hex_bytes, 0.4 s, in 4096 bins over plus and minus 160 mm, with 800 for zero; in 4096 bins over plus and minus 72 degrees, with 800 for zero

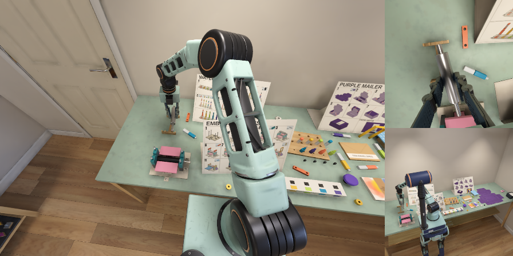R -111 619 560, -1 100 1, 100 1 1, 29. Base. Head 6 53. Camera 754, 0 80 60, 100 0 0

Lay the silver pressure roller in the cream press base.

4297BE5F47FF7F8517D98800800800800800
